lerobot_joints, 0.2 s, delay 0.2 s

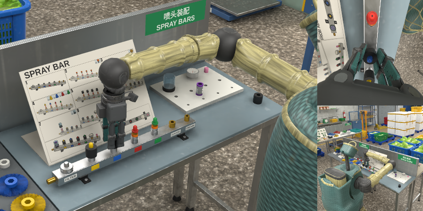R joints 94 9 96 99 -85 -95 -157, 629 207 89, 1 0 -100, -92 39 -1, 31. Torso joints 501. Base. Camera -344 1092 1050, 56 -63 -54, -72 -69 4
{"j1.pos": 94.2, "j2.pos": 9.4, "j3.pos": 95.6, "j4.pos": 98.5, "j5.pos": -85.4, "j6.pos": -95.4, "j7.pos": -157.4, "grip.pos": 28, "t1.pos": 500.7, "forward.pos": 0.0, "left.pos": 0.0, "turn_left.pos": 0.0}

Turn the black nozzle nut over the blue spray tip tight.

{"j1.pos": 94.1, "j2.pos": 9.4, "j3.pos": 95.5, "j4.pos": 98.5, "j5.pos": -85.6, "j6.pos": -95.5, "j7.pos": -127.3, "grip.pos": 21, "t1.pos": 502.4, "forward.pos": 0.0, "left.pos": 0.0, "turn_left.pos": 0.0}
